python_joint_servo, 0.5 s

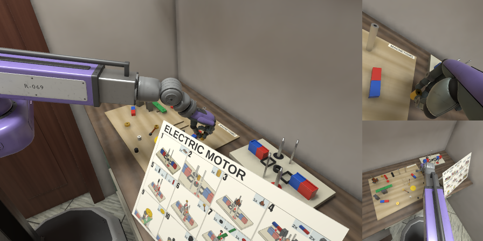R joints 26 79 77 9 -43 -14, 656 -251 93, 0 0 -100, 96 -28 0, 4, tips 15 38 121, 24 62 123, 6 52 121, -8 28 65, -17 31 57. Torso joints 696. Base. Camera 285 -751 584, 41 72 -57, 86 -51 -3
arm.servo_j([0.445, 1.387, 0.077, 0.151, -0.754, -0.241])
arm.gripper.move(0.004)
arm.move_thumb(0.015, 0.038, 0.121)
arm.move_index(0.024, 0.062, 0.123)
arm.move_middle(0.006, 0.052, 0.121)
arm.move_ring(-0.008, 0.028, 0.065)
arm.move_little(-0.017, 0.031, 0.057)
torso.move(0.696)
base.move(0.000, 0.000, 0.000)

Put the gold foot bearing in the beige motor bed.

arm.servo_j([0.515, 1.445, 0.191, -0.010, -0.797, 0.032])
arm.gripper.move(0.000)
arm.move_thumb(0.017, 0.050, 0.116)
arm.move_index(0.022, 0.051, 0.120)
arm.move_middle(0.005, 0.048, 0.120)
arm.move_ring(-0.008, 0.029, 0.063)
arm.move_little(-0.016, 0.031, 0.058)
